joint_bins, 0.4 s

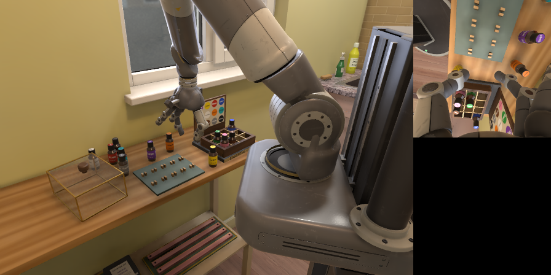R joints -9 35 -61 122 32 53 -69, 400 -300 126, 3 -3 -100, 90 -43 4, 52, tips 0 -39 176, 30 124 157, 0 37 178, -30 117 164. Torso joints 817. Base. Camera 117 515 543, 23 -86 -45, -97 -25 -1

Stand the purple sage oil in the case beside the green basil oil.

110 154 119 102 136 154 192 89 128 128 128 128 128 128 128 128 128 128 127 129 127 128 128 128
